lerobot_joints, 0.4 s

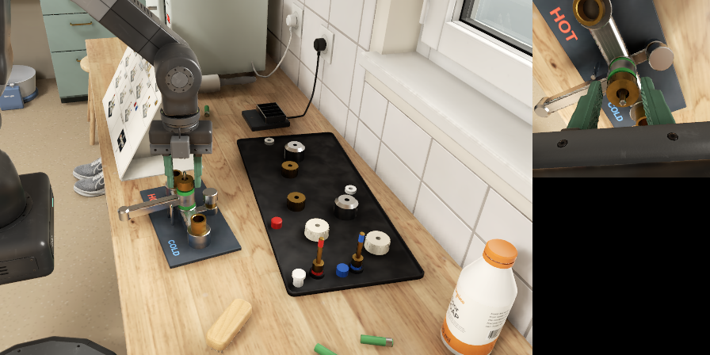R joints 5 28 106 0 45 -81, 433 -101 102, 0 0 -100, 97 -26 0, 40. Torso joints 542. Base. Camera 299 -918 670, 29 78 -56, 95 -32 4
{"j1.pos": 5.5, "j2.pos": 28.2, "j3.pos": 106.3, "j4.pos": 0.1, "j5.pos": 45.5, "j6.pos": -80.7, "grip.pos": 37, "t1.pos": 541.6, "forward.pos": 0.0, "left.pos": 0.0, "turn_left.pos": 0.0}

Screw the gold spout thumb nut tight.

{"j1.pos": 5.5, "j2.pos": 28.3, "j3.pos": 106.3, "j4.pos": 0.1, "j5.pos": 45.4, "j6.pos": -80.6, "grip.pos": 0, "t1.pos": 541.6, "forward.pos": 0.1, "left.pos": 0.1, "turn_left.pos": 0.0}
